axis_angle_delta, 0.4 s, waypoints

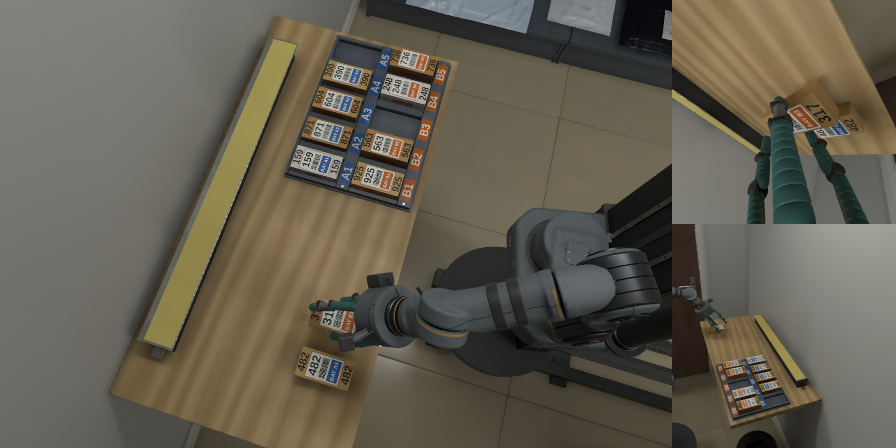R 539 203 40, 56 -10 -82, -81 16 -57, 68. Camera 516 374 1028, 3 -34 -94, -99 -10 0

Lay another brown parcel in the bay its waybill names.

position: -2.5 -14.4 0.2; rotation: -0.62 0.54 -0.58 0.9; gripper: 6.6
